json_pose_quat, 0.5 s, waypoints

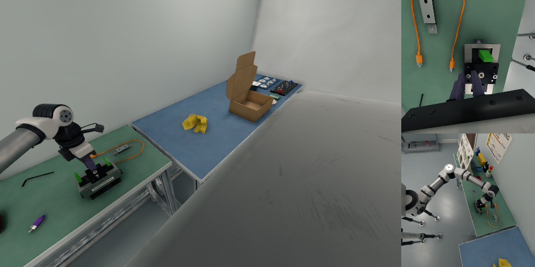R 774 -68 85, 0 1 -100, -98 -18 0, 16. Base. Camera 225 -65 539, 50 -59 -64, -76 -65 0
{"arm": {"position": [0.774, -0.068, 0.085], "rotation": [0.002, -0.769, 0.639, 0.002], "gripper": 0.016}, "base": [0.000, 0.000, 0.000]}

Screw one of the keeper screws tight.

{"arm": {"position": [0.773, -0.069, 0.086], "rotation": [0.001, -0.993, 0.116, 0.001]}}
